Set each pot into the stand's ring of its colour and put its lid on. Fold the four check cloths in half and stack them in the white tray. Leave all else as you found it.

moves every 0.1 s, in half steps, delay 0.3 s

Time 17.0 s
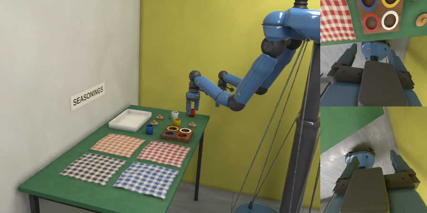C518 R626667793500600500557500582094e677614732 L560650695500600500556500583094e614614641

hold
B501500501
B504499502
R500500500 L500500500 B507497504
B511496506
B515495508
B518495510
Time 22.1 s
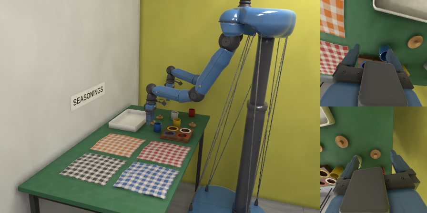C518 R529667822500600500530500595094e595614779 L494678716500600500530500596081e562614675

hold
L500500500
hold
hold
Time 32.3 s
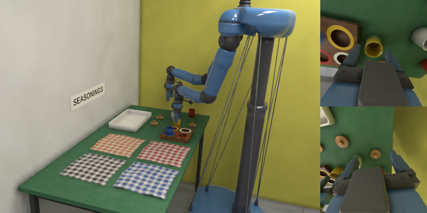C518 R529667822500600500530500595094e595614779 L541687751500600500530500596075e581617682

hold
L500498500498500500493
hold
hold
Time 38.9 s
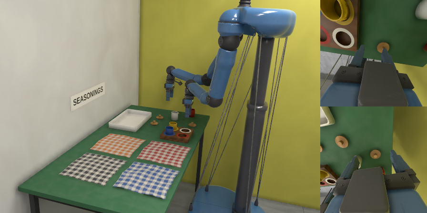C518 R529667822500600500530500595094e595614779 L561676749499600499529501596051e589621674

hold
hold
hold
L490502500
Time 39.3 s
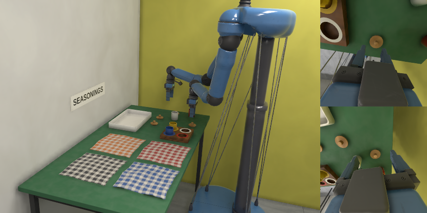C518 R529667822500600500530500595094e595614779 L568678755500600500530500595046e590620678

L473502502
L451504504
L430504505
L421506502
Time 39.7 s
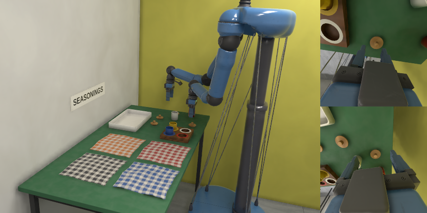C518 R529667822500600500530500595094e595614779 L565678755500600500530500595046e589619678

L418506504
L420506504
L422506504500498502500
L422506504
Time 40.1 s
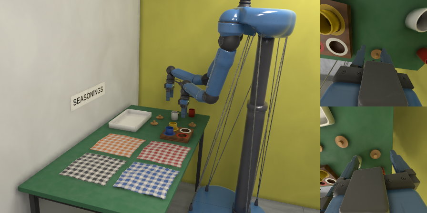C518 R528667822500600500530500595094e595614779 L549679756500600500530500595046e583617683

L422506504
L422506504
L420504506500500500500
L420504506
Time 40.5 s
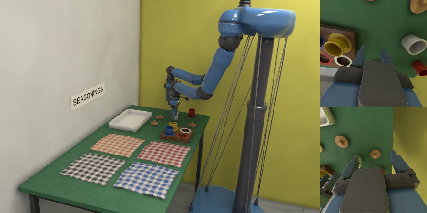C518 R529667822500600500530500595094e595614779 L531681756500600500529500596046e574613689

L422506504
L422506504
L424504504
L445504504
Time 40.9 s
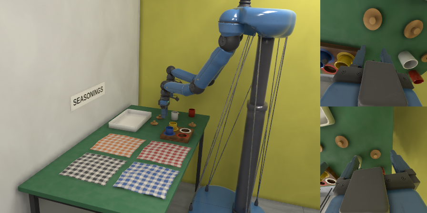C518 R528667822500600500530500595094e595614779 L514683757501600500529500596046e562604697

L467502501
L486500500
hold
hold
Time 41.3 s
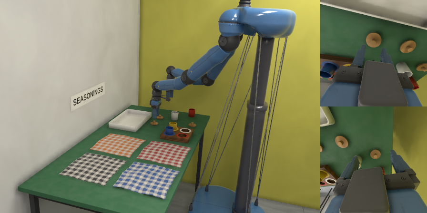C518 R528667822500600500530500595094e595614779 L502684758500600500529500596046e552594703

hold
hold
hold
R500504500 L500506500e500504502
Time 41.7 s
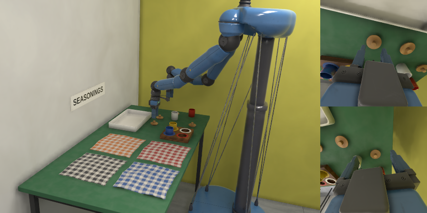C518 R529667822500600500530500595094e595614779 L500683758500600500529500596046e550591705

R500518500e500518500 L500518500e500516502
R500532500e500532500 L500532500e500532500
R500540500e500540500 L500540500e500538502
R500538500e500540500 L500538500e500542500
R500526500e500530500 L500526500e502534498
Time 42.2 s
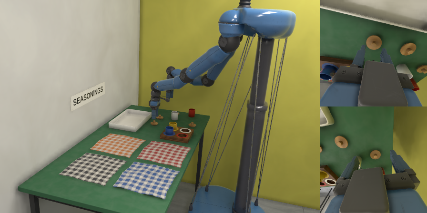C518 R528669822500600500530500595094e595616779 L501686758500600500529500596046e550592705

L500510500e502514500
hold
hold
hold
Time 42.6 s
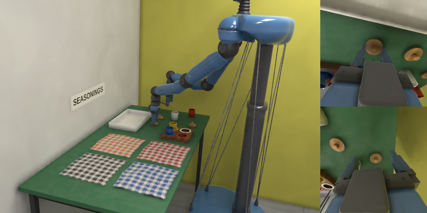C518 R528677822500600500530500595094e595624779 L500694758500600500529500596046e550601705

hold
L500500500500500500493
hold
hold
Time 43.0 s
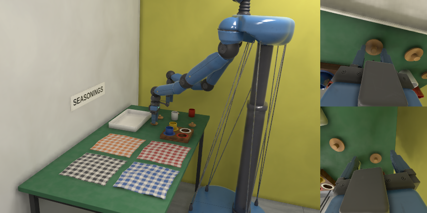C518 R528677822500600500530500595094e595624779 L501694758500600500529500596046e550601705

hold
L500500500500500500493
L500500500
L500498500500500500493
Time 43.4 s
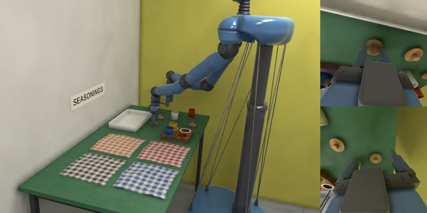C518 R528677822500600500530500595094e595624779 L500694758500600500529500596039e550601705

hold
L500500500500500500493
hold
L500498500500500500493
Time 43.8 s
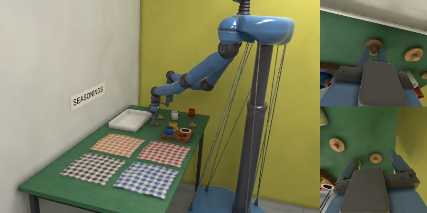C518 R528677822500600500530500595094e595624779 L500694758500600500529500596025e550601705

hold
hold
hold
L502500498500500500493
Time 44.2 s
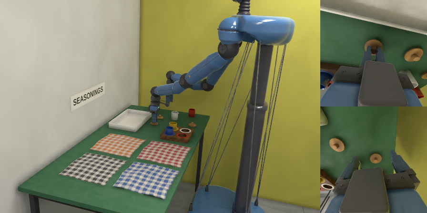C518 R528677822500600500530500595094e595624779 L500694758500600500529500596016e549601705

hold
L500500500
hold
hold
L502486498
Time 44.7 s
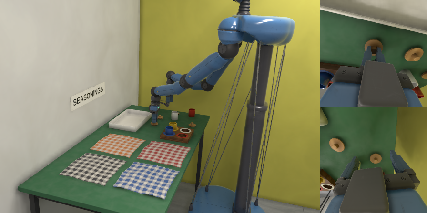C518 R528677822500600500530500595094e595624779 L501694758500600500529500596016e550601705

L503472494
L507458483
L510444475
L516444460
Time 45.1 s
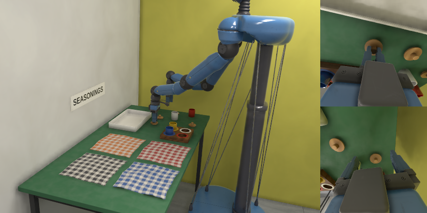C518 R528677822500600500530500595094e595624779 L501691758500600500529500596016e552605702

L522456439
L526468425
L526474421
L524476421
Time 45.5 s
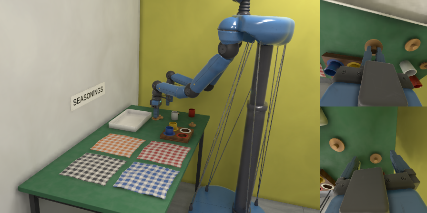C518 R528677822500600500530500595094e595624779 L503680751500600500529500596016e558613695

L524476421
L526478421
L530482422
L536486425
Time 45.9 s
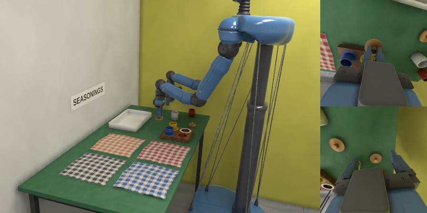C518 R528677822500600500530500595094e595624779 L510673732500600500529500596016e569625679

L544490428
L549496431
L553504433
L542512452
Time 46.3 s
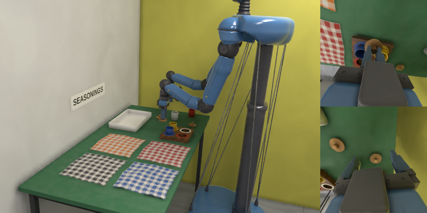C518 R528677822500600500530500595094e595624779 L516670717500600500529500596016e577629670

L522520477
L505518493
L500510498
hold
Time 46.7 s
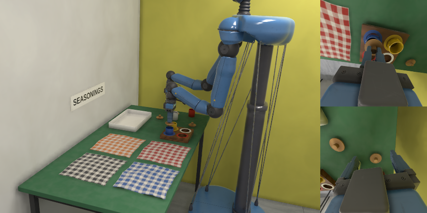C518 R529677822500600500530500595094e595624779 L527672705500600500529500596016e590633659

hold
hold
L500502500
L500504500
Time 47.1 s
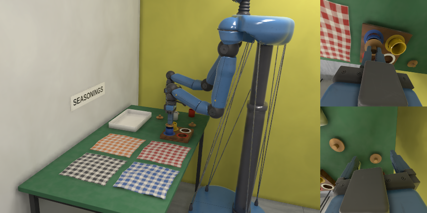C518 R528677822500600500530500595094e595624779 L527674704500600500529500596016e590633659

L500508502
L500512500
L500512500
L500510500500500502500
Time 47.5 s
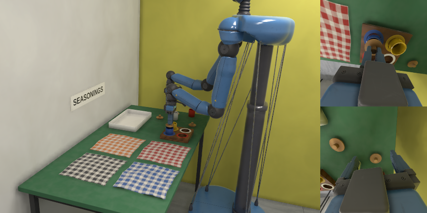C518 R528677822500600500530500595094e595624779 L527674704500600500529500596016e590633659

L500512500
L500512500
L500508500
L500506500
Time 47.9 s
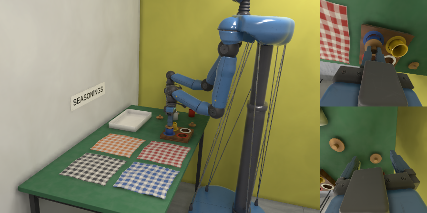C518 R528677822500600500530500595094e595624779 L526677705500600500529500596016e590633659

hold
hold
L500502500500500500524
hold
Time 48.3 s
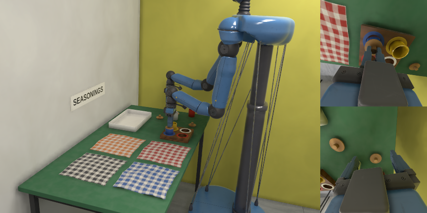C518 R528677822500600500530500595094e595624779 L526679705499600500529500596016e591633658

R500500500
hold
hold
hold
hold
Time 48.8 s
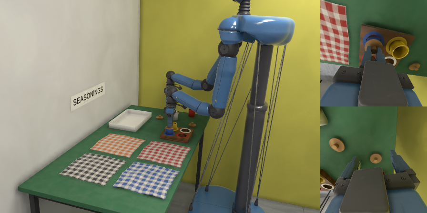C518 R529677822500600500530500595094e595624779 L526679705499600500529500596031e591633658

hold
L500486498
L501472496500502500500
L498454488500508498500
L496444475500516498500
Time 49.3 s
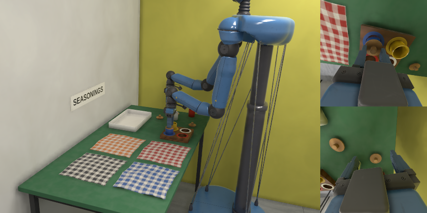C518 R529677822500600500530500595094e595624779 L526679705499600500529500596040e591633658

L492464460500524500500
L490490448500530500500
L489500442500534500500
L489502442500534500500
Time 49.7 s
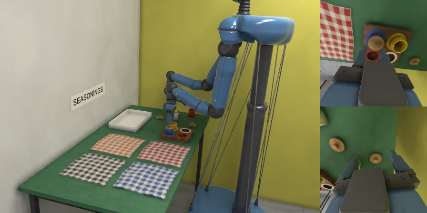C518 R528677822500600500530500595094e595624779 L526669701500600500537500593040e590633658

L487502441500534500500
L487502441498534500500
L489504442498534502500
L491504444500536502500
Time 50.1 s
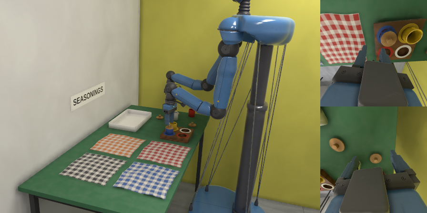C518 R528677822500600500530500595094e595624779 L524669689500600501557499582040e593633656

L489502444500536500500
L489500442498534500500
L489502442498534500500
L489502442498534502500
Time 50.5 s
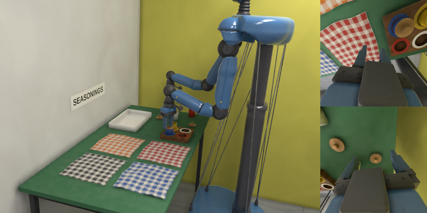C518 R528677822500600500530500595094e595624779 L521669676500600501577499564040e595633655

L487502441500534502500
L489502442500534500500
L489502444498534500500
L489502444498534500500
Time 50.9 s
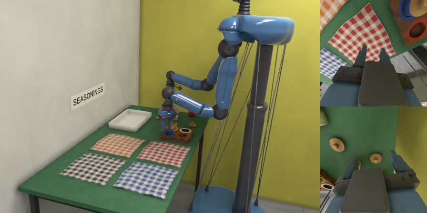C518 R528677822500600500530500595094e595624779 L518670662500600500592500539040e595633654

L489502442500534500500
L489502442500534502500
L489500444498534502500
L487500441498536500500
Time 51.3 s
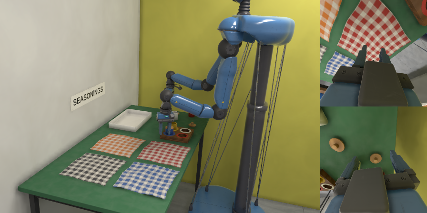C518 R528677822500600500530500595094e595624779 L516671649500600501599499513040e592633654

L487502441498536500500
L488502446500532500500
L492502460500524500500
L496500475498514500500
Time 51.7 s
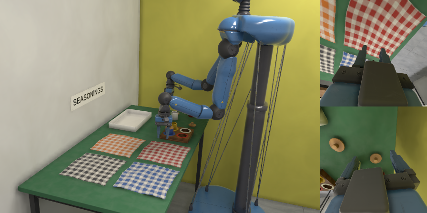C518 R529677822500600500530500595094e595624779 L513671637500600501599500490040e589633652

L500498488498506502500
L500500498500502502500
hold
hold
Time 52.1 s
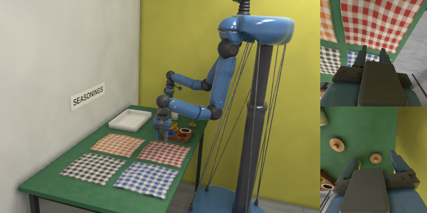C518 R528677822500600500530500595094e595624779 L511671628501600500596500471040e585632651

R504500488
R510502473500500500494
R518502450
R523502431500500500490 L502498498
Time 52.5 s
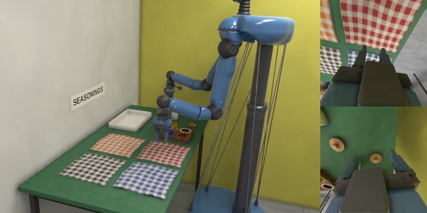C518 R529677822500600500530500595094e596624778 L511671628500600500596500470040e586632651

R526504421
R526504421500500500485
R526504421
R526504425
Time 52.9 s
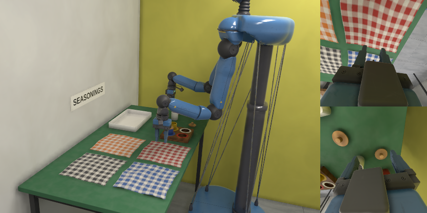C518 R533678810500600500530500595091e604629770 L511671628500600500596500471040e586632651

R519502444
R511502467
R506502485
hold
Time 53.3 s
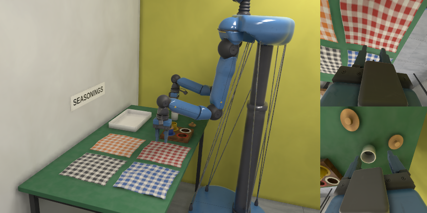C518 R539679793500600500530499595079e613631763 L511671628500600500596500471040e586632651

hold
hold
hold
hold
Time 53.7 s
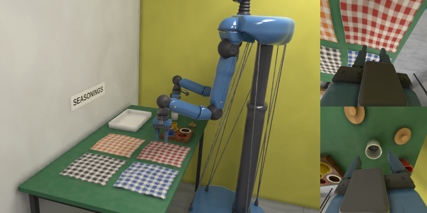C518 R540679790500600500530500595079e614632762 L511671628500600500596500471040e586632651

R498498500
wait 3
R500510500
R502522500500498500497
R502534500
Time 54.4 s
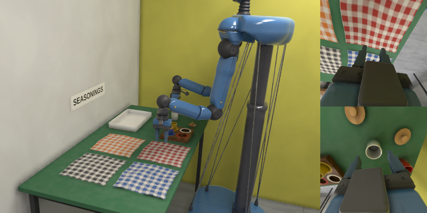C518 R539679790500600500530500595079e614632763 L511671628500600500596500471040e586632651

R502540500
R502536500
R500526500
R500514500
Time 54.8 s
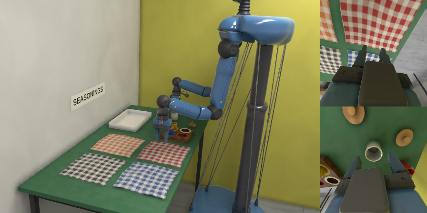C518 R539685790500600500529500596077e614632762 L511671628500600500596500471040e586632651

hold
hold
R500498500500500502493
hold
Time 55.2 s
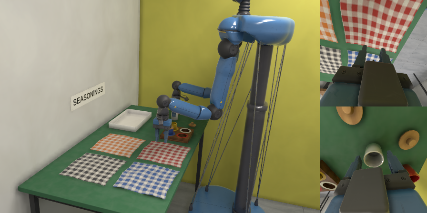C518 R540689790500600500529500596076e614632762 L511671628500600500596500471040e586632651

hold
hold
R500500500500500500493
hold
